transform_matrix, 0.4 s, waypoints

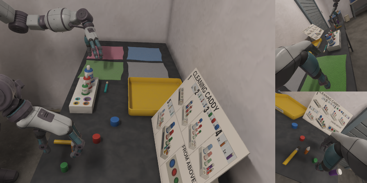R 686 -418 97, 1 1 -100, 100 -1 1, 63, tips 22 16 154, 30 99 154, 6 100 155. L 684 320 97, 14 -22 -97, -48 84 -26, 119, tips 21 14 152, 30 -130 154, 6 -130 154. Base. Camera 881 -876 611, 6 84 -54, 100 -3 6
right matrix: 0.013 1.000 0.011 0.686 1.000 -0.013 0.012 -0.418 0.012 0.010 -1.000 0.097; gripper: 0.063; thumb: 0.022 0.016 0.154; index: 0.030 0.099 0.154; middle: 0.006 0.100 0.155
left matrix: -0.868 -0.477 0.138 0.684 -0.497 0.839 -0.223 0.320 -0.009 -0.262 -0.965 0.097; gripper: 0.119; thumb: 0.021 0.014 0.152; index: 0.030 -0.130 0.154; middle: 0.006 -0.130 0.154
base: 0.000 0.000 0.000

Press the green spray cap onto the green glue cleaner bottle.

right matrix: 0.017 1.000 0.016 0.687 1.000 -0.017 0.004 -0.419 0.004 0.016 -1.000 0.039; gripper: 0.064; index: 0.030 0.100 0.154
left matrix: -0.868 -0.477 0.137 0.684 -0.496 0.839 -0.223 0.320 -0.009 -0.261 -0.965 0.096
